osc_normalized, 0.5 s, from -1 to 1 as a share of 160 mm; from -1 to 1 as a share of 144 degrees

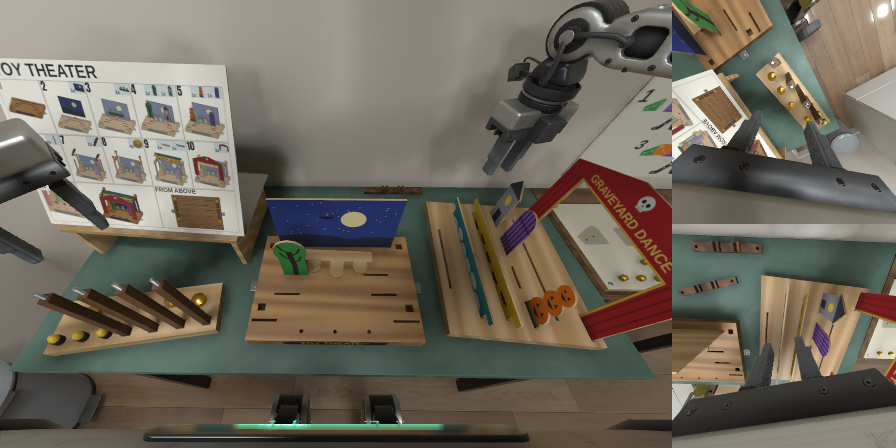R 495 -313 225, -1 0 -100, 25 -97 -1, 30. L 289 330 286, 0 0 -100, -71 70 0, 60. Base. Head 0 52. Camera 115 0 531, 61 0 -79, 0 -100 0

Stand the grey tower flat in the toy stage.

[0.177, -0.556, -0.203, -0.002, 0.000, -0.114, 0.45, 0.000, 0.000, 0.000, 0.000, 0.000, 0.000, -0.08, 0.000, 0.000, 0.000, 0.000, 0.000]
